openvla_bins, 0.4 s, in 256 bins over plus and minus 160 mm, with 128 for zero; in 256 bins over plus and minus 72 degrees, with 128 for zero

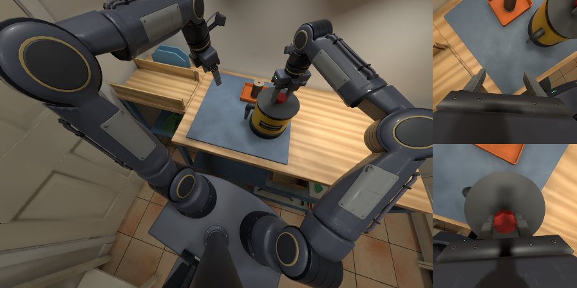R 258 -185 588, 0 46 89, 99 -15 8, 43. L -17 -264 552, 25 30 92, 54 75 -39, 80. Base. Camera 634, 0 -46 -89

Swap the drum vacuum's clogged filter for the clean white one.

129 131 135 128 151 171 70 128 128 128 128 128 128 187 128 128 128
